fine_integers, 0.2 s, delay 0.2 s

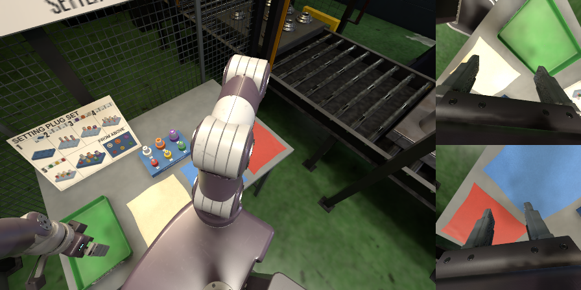R 133 -468 155, 0 0 -100, 82 57 0, 51. L 331 95 262, 1 0 -100, 96 26 1, 94. Base. Head -57 57. Camera -21 -62 899, 29 -45 -84, -84 -54 0
13341,-46828,15467,14528,27801,-31,5149,33118,9517,26154,19022,24945,100,9400,0,0,0,-10006,10003

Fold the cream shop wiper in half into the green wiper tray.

13263,-46769,15506,14526,27804,-53,5149,33029,9581,26180,19016,24938,98,9400,-3723,263,-2127,-10001,10003
